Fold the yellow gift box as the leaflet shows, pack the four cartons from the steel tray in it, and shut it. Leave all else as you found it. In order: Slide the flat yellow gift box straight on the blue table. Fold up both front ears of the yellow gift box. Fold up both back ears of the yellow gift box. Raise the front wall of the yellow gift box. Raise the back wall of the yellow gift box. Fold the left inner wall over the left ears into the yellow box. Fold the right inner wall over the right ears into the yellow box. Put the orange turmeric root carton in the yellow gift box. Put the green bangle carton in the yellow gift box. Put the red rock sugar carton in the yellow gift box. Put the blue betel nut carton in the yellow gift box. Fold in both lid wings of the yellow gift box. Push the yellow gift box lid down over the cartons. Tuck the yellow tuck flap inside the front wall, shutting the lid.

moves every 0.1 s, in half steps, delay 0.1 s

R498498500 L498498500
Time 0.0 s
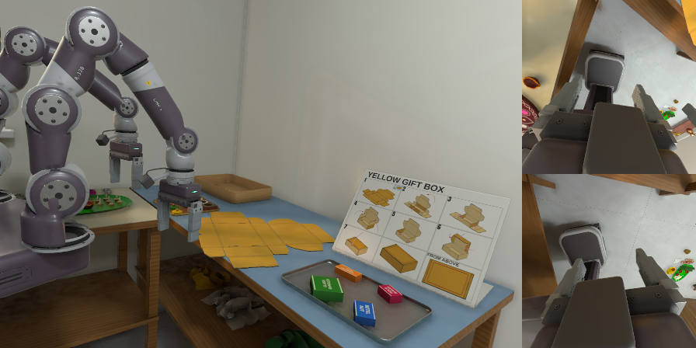C511 R454580449500600499584500445094e414472426 L400566504499600500583500445094e346473480

R498496500 L498496500
R498486500e500488500 L498488500e500488500
R498474498e500476500 L498476498e500476500
R498464498e502464500 L498464498e500464500
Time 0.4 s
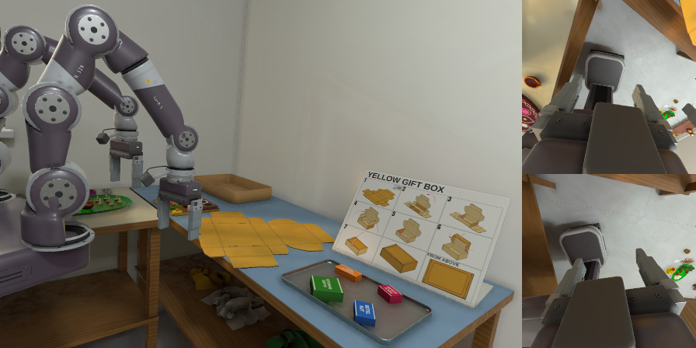C511 R454577449500600499584500445094e414469426 L400563504499600500583500445094e346471480

R498456498e498460498 L498454498e498458500
R500446500e493456497 L498446500e496454499
R498446500e495454497 L498448500e498456498
R498452500e498456498 L498452500e498456500
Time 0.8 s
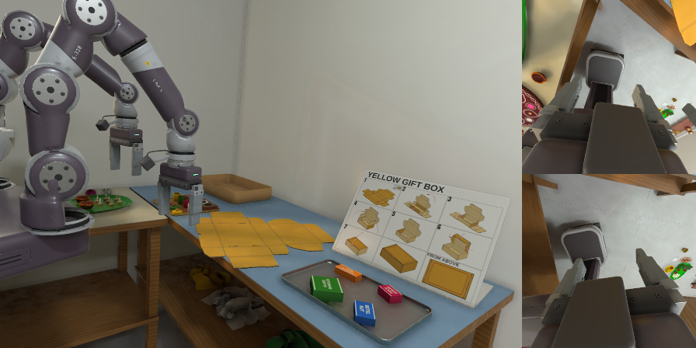C511 R454567449500600499583500445094e413460425 L400553504499600500583500445094e345462480

R498458500e500458500 L498456498e500458500
R500460500e502458502 L500460498e502460500
R498458498e502458500 L500458500e502458500
R498456498e500458500 L498458500e500458500
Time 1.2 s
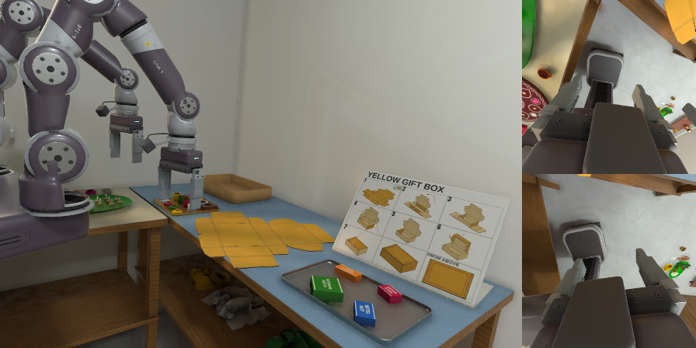C511 R454558449500600499584500445094e413451425 L400544504499600500583500445094e345453480

R498454500e498456500 L498456500e500458500
R498458500e502458502 L498458500e500458500
R498460498e502458502 L498458500e500458500
R498456498e500458500 L498456498e500458500
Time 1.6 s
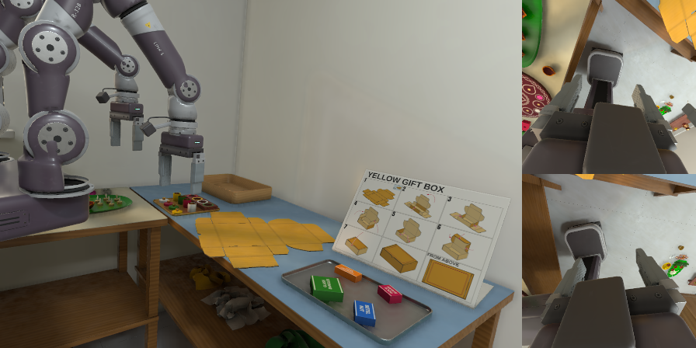C511 R454549449500600499584500445094e413442425 L400535504499600500583500445094e345444480

R498456500e500458500 L498458498e500458500
R498456500e500458500 L498458498e500456500
R498458498e502458502 L498458500e500458500
R498456500e500458500 L498456500e500458500
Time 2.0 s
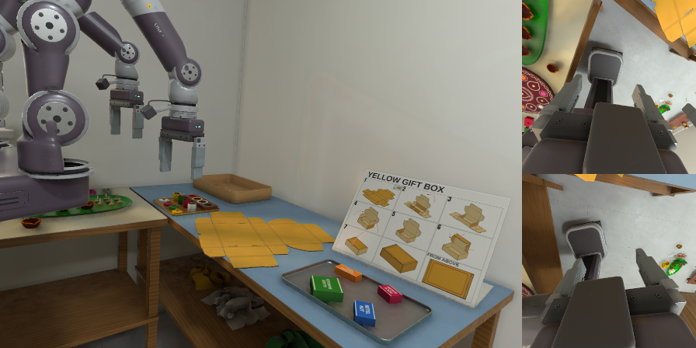C511 R454540449500600499584500445094e413433425 L400526504499600500583500445094e345435480

R498460500e502458502 L498458500e500458500
R498468498e507462505 L498468498e504460501
R498480498e507474505 L498482498e504472501
hold
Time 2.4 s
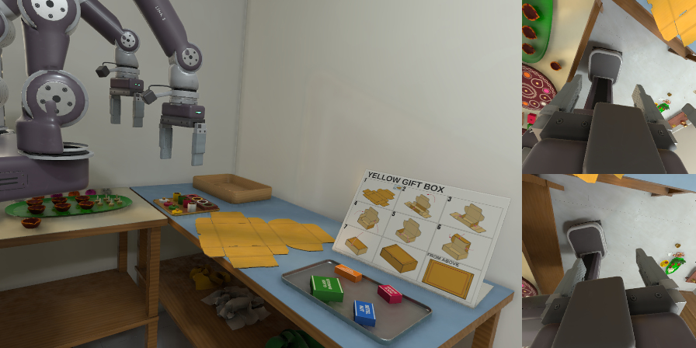C511 R454534449500600499583500445094e414425426 L400519504499600500583500445094e346427480

L498498500
hold
hold
hold
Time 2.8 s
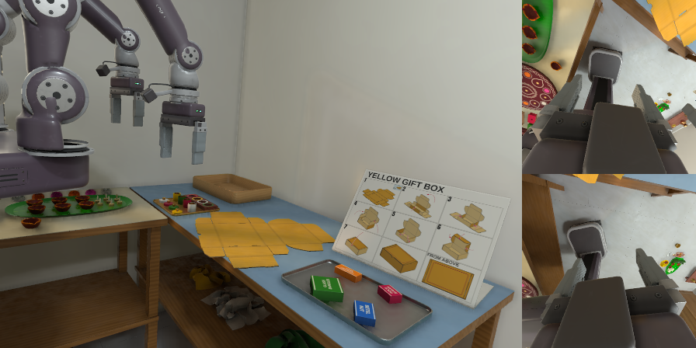C511 R454534449500600499584500445094e414425426 L400520504499600500583500445094e346427481

B501500499
B508497495
B519493488
B531489480
B541485473
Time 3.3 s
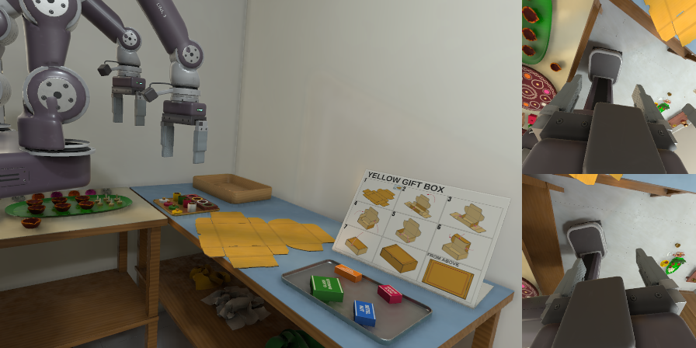C511 R458533449500600500582500443094e420425428 L405519505500600500582500443094e354427485

B549481468
B555478464
B560476460
B561476459
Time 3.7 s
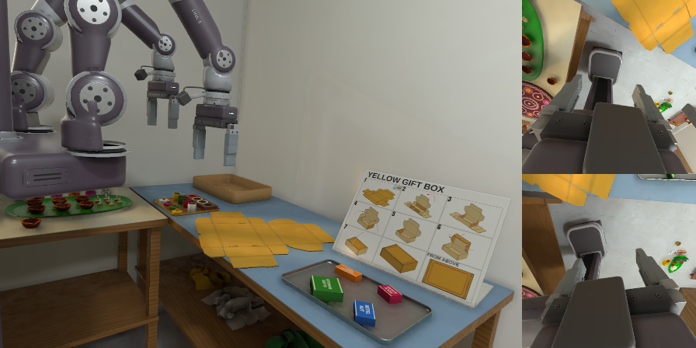C511 R479534452500600499576500435094e439425435 L432519514500600500576500435094e379427499

B560477460
B557478462
B551480466
B545483471
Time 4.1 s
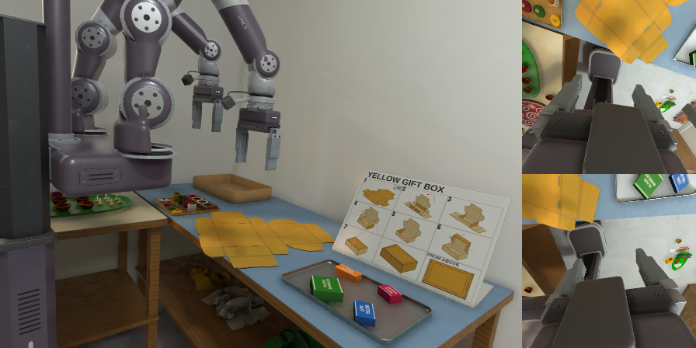C511 R503534453499600499568500427094e460425440 L464520520499600500568501427094e408427510

B535487477
B524492484
B511496492
R492496500
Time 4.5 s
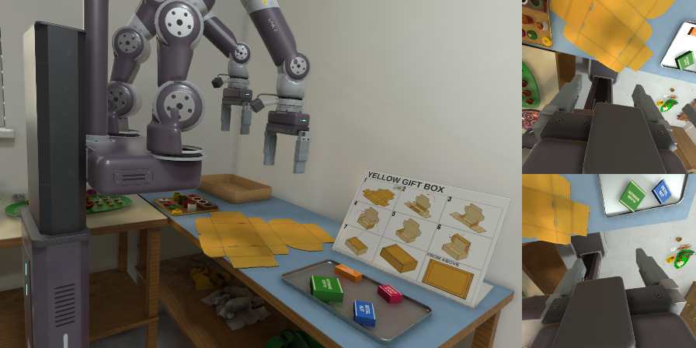C511 R516534452499600500564500423094e470425441 L481520521499600500563501423094e421427514

hold
hold
hold
hold
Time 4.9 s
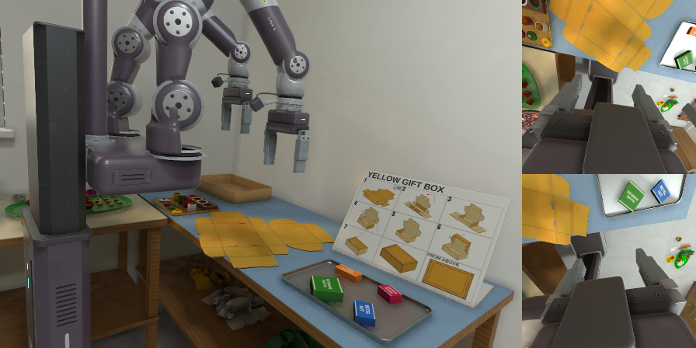C511 R515534451500600500564500423094e470425442 L479519520500600500563500423094e421427514

hold
hold
hold
R483536518500506500485 L488534525500506500489
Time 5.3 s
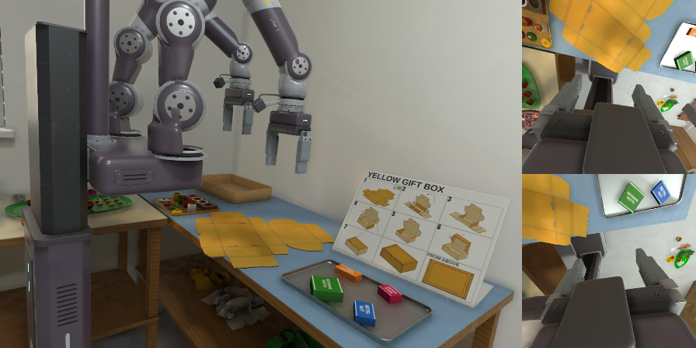C511 R516534452499600500564500423094e470425442 L480519521499600500563500423094e421427514

R471578538500514500471 L484572552500510500478
R464596548500516500500 L482588567500512500500
R465594550500516498485 L482588567500512500488
R462592548502516498500 L480588563502512498500
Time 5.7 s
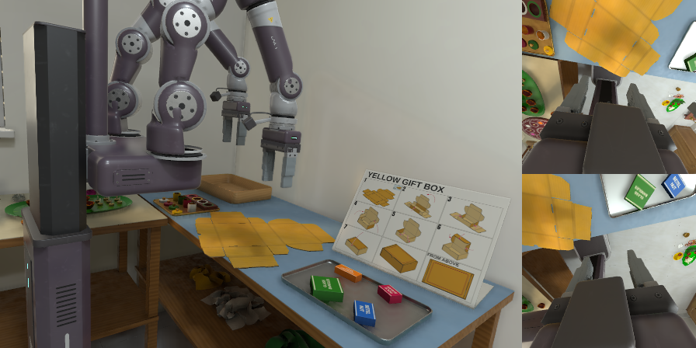C511 R510549459499600499556500417051e482431450 L478534531499600499558500418060e429431520

R462594546502518500485 L478588563502514498489
R462594544502518500500 L478588563502514500500
R462594546502516500486 L480588565502512500489
R462594546502516498500 L480588565502512498500
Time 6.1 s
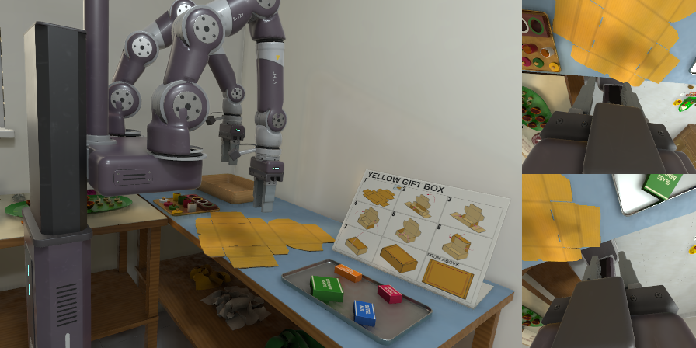C511 R504567467499600499547499412035e492441461 L474550542499600499551500414049e436438527

R462594546502516498487 L478588563502512498489
R462592546502516498500 L480588563502512500500
R464592546502516500494 L480586563502514500489
R469592539502516500500 L480586563502514500500
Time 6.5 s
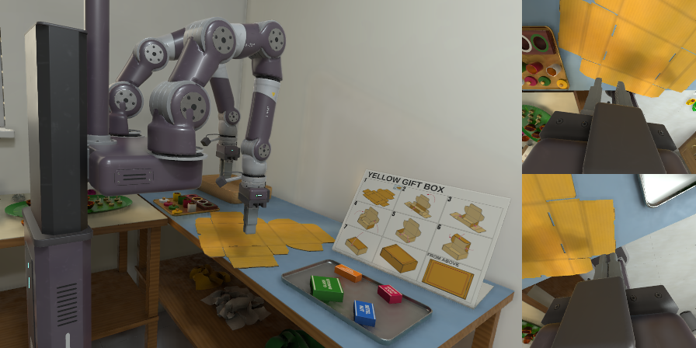C511 R496590478500600499535499406000e496465483 L470571557499600499542499409016e445453543

R474586532504514499500 L480588563504512497491
R481568520 L480588563504512497500
R490546510 L481584561502512500495
R496524503 L482586552502512500500
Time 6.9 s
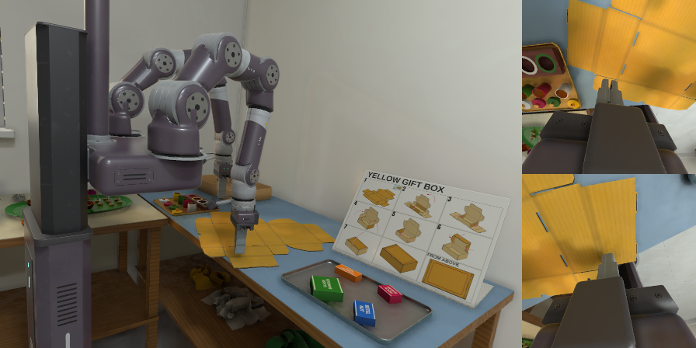C511 R491606484500600500528499404000e495480491 L466590571500600499533499406000e447470556

L486584543502510500500
L491566528502506500500
R498500498 L494546513
R498508498 L497532505
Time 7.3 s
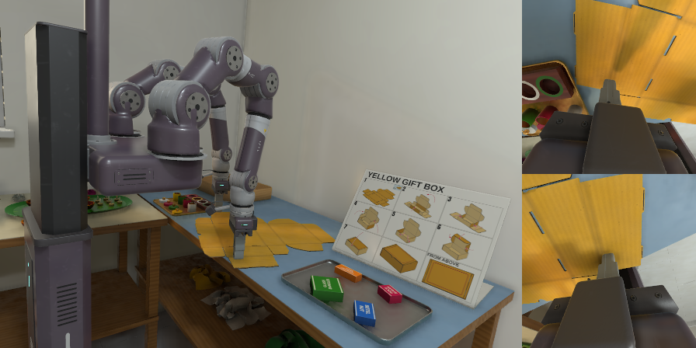C511 R491608485500600500528500404000e496482491 L464606579500600499528499404000e447483563

R504516497 L498524498
R522516500500494500500 L492512489502492500500
R547516501498484500500 L486512480500484500500
R574516504500476498500 L479514467498476502500
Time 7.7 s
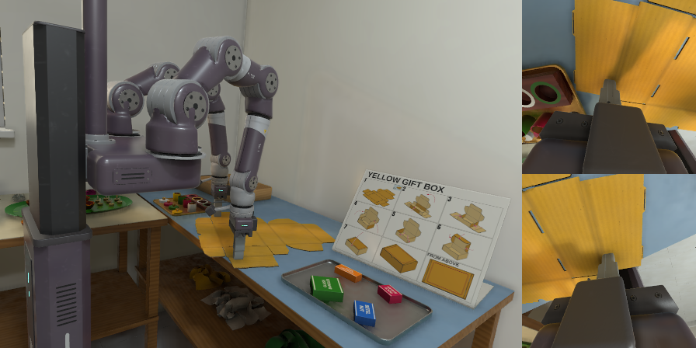C511 R493608485499600500531500405000e499482489 L463608578501600501531500405000e448485563

R589516507502472498500 L475514456498472502500
R502502498500500500510 L507500503498508500500
R502502500500500500505
L512500512
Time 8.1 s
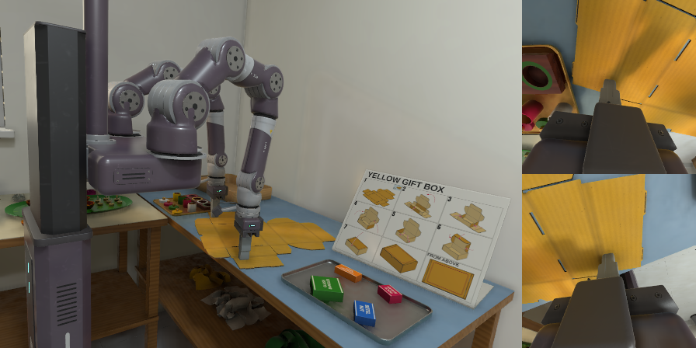C511 R496608485499600500534500406009e499482489 L463608578501600500535500406000e447485563

hold
R500502498
R500504498 L499502496
R500508498 L499506496
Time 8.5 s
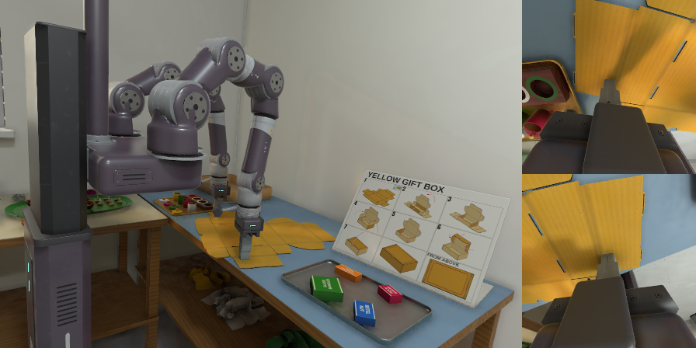C511 R496608485499600500534500406000e499482489 L464608578501600500534500406000e447485563

R510510500500496500500 L497510493500496500500
R535512501500486500500 L490510482500486500500
R566512505500478500500 L481510467500476500500
R592512511500470500500 L476510452498468502500
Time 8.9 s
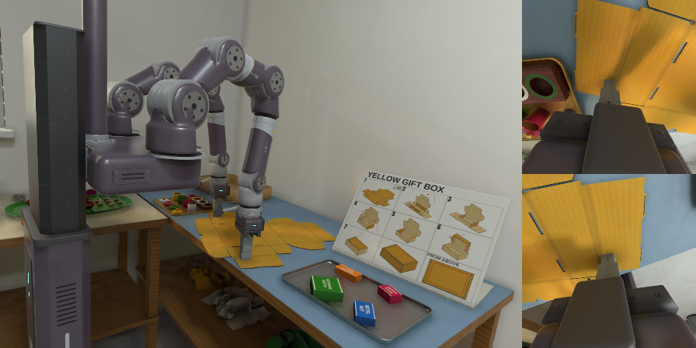C511 R499608485499600499540500408000e503482486 L463608577502600501540500408000e448484562

R504502497500500500500 L504500497500500500500
R499502496
hold
hold
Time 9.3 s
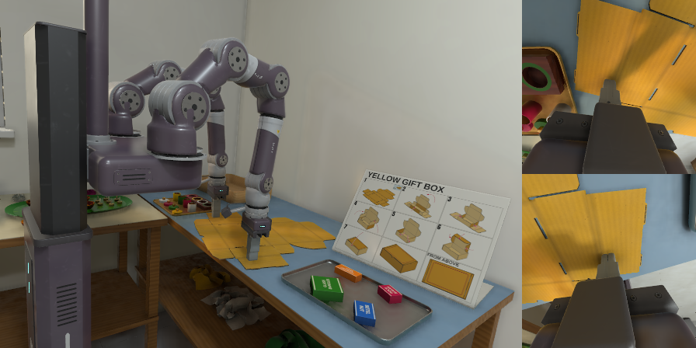C511 R501608485499600500542500409000e503481486 L463608576502600502542500409000e448484562

L500500498
hold
R500504498 L500502498
R500508498 L500508498
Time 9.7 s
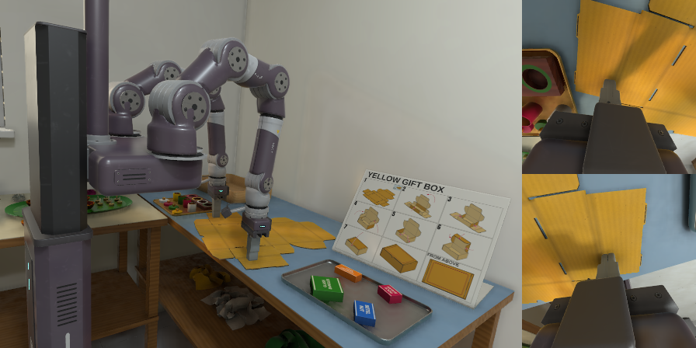C511 R501608485499600500542500409000e503481486 L463608576503600502542500409000e448484562

R508510498500498500500 L497510494500498500500
R520510500500494500500 L494510489500494502500
R533510504500492500500 L491510483498490502500
R540512506500492500500 L488510480498490502500
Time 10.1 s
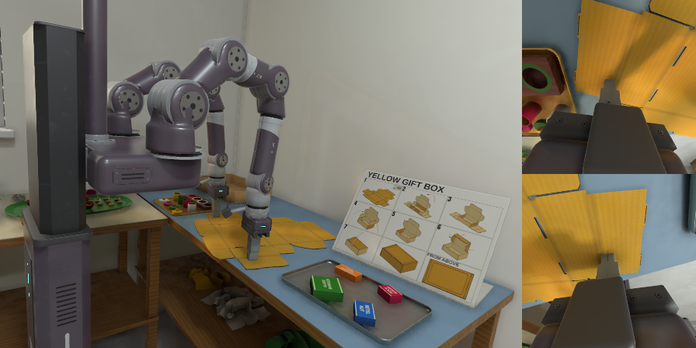C511 R503608485499600500545500411000e504482485 L463608576503600502545501411000e448484562

R542512508500490500500 L487510476498490502500
R543512510502490498500 L487510476497490505500
R543512512502490498500 L489510476497490505500
R543512510502492498500 L489510474496490503500
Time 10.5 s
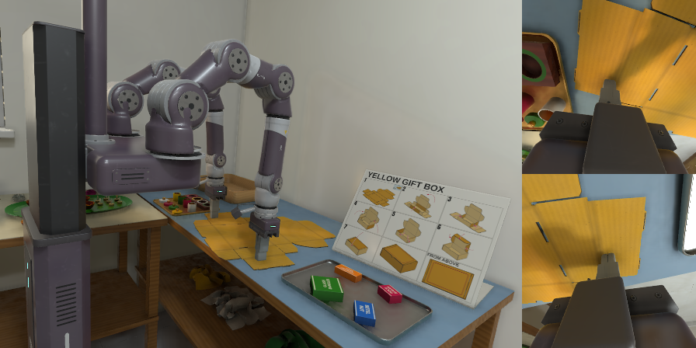C511 R509608486498600499551500414000e507482484 L461608573502600502551501414000e448483561

R545512512502492498500 L489510474496490503500
R543512512502490498500 L491510473496492503500
R543512514502490500500 L491510473497492505500
R541512512500490500500 L491510473497490505500
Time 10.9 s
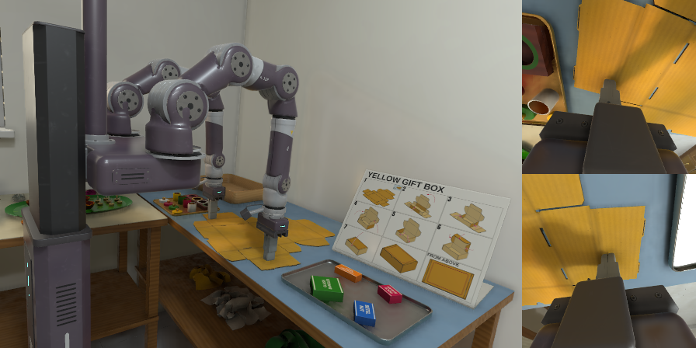C511 R515608488500600500556500417000e510482484 L460608570502600501556500417000e449483560

R537512511 L493510477498492502500
R526512509 L497510482498496502500
R518512507502500500500
hold
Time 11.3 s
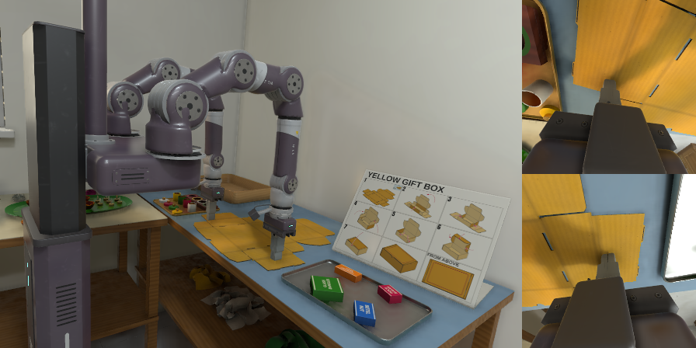C511 R520608489499600499560500420000e513482484 L459608567500600501560500420000e449483559

hold
R513512506
R520512510
R530512519
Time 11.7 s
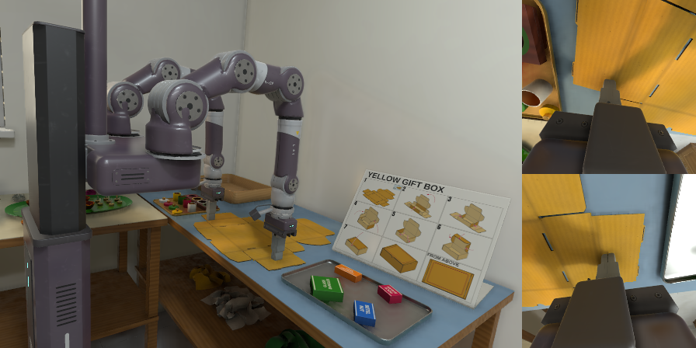C511 R520608489499600499560500420000e513483484 L459608567500600501560500420000e450483558

R535514522
R535514522
R535514522
R538514525
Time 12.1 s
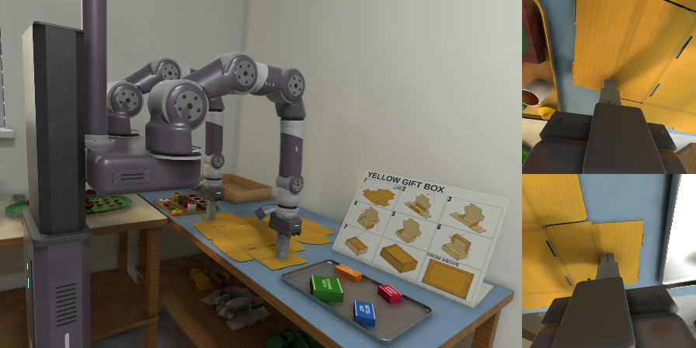C511 R525608492499600499560500420000e514484484 L459608566500600500560500420000e450483558

R537514523
R530514519
R525514515
hold
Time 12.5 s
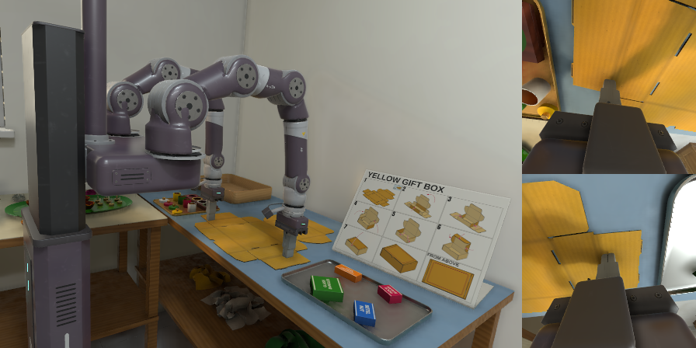C511 R529608495498600499560500420000e514485484 L459608566500600500560500420000e450483558

hold
hold
R481488485502502498500 L480482490500502502500
R450466465 L459462479500506500500
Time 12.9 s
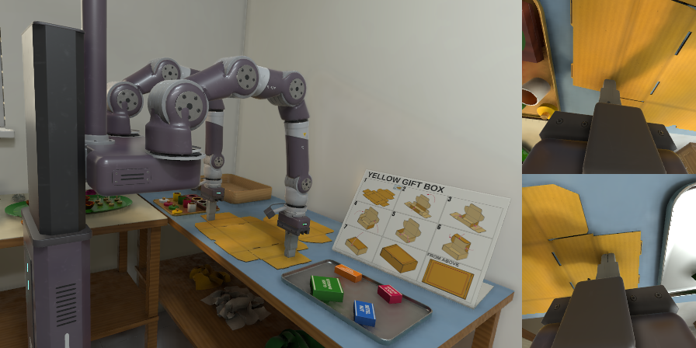C511 R530608496499600500560500420000e514484484 L459608566500600500560500420000e449482558

R420462444500504498500e487462496 L450470475e460470481
R408476436e496474501 L448502471500504500500e456506474
R408498436500504500500e499488506 L464522481e470526479
R421516448 L486528492
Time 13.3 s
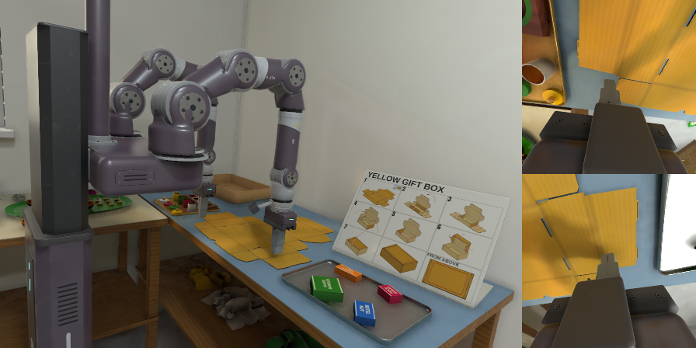C511 R514603485500600500558500419000e512476484 L449605561500600500557500418000e441480554

R449530467 L498526498
R474534483 L500520498
R490528492
R495520497 L498510498
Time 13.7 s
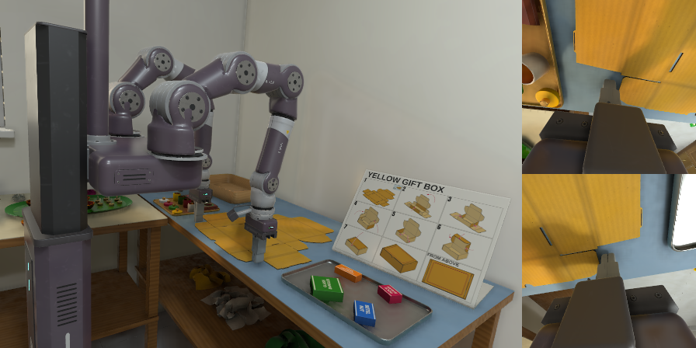C511 R505609479500600500557500418000e512483486 L448609561500600500557500418000e441483554

hold
hold
hold
hold
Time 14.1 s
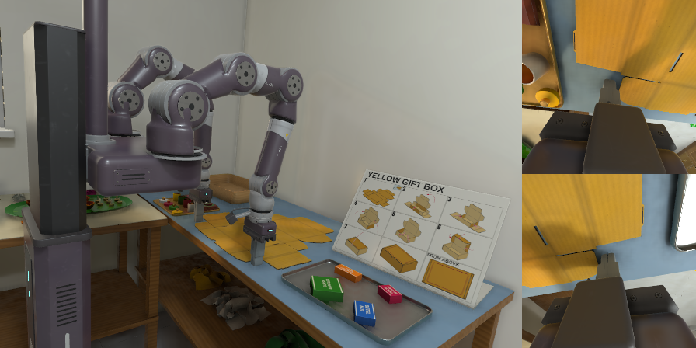C511 R505609479500600500557500418000e512483486 L448609561500600500557500418000e441483554

hold
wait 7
R490510512 L506510487
R482510524500500498500 L514510477
R484508523 L514508477
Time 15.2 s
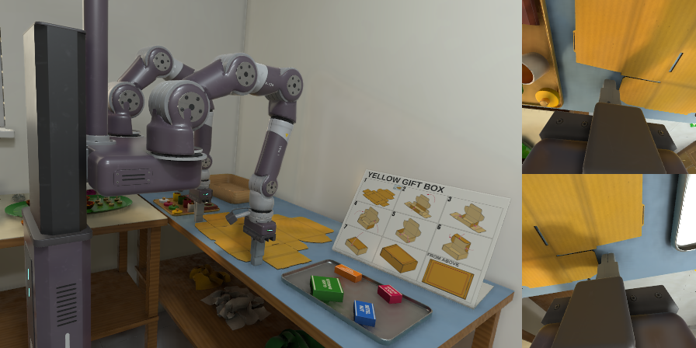C511 R504609480500600499557500418000e510483488 L449609560499600500557500418000e442483552

R491504514500500500500 L507504484
R494490509 L504488487
R492472512 L505470485
R487450519 L508452476
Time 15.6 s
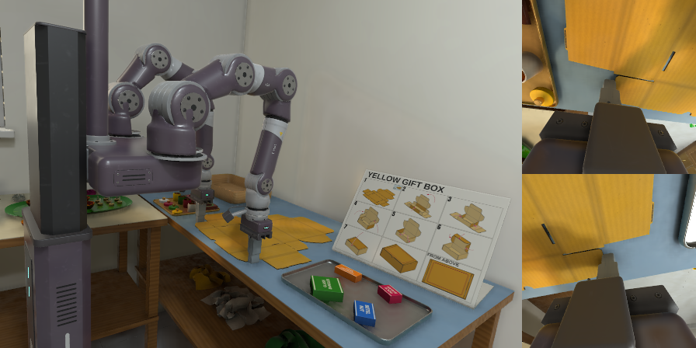C511 R503608482501600498557497418000e507480490 L450607559499600500557501418000e441480550

R485450519 L509454472
R503502493 L494504499
R521554470 L479556527
R513556481 L487558517
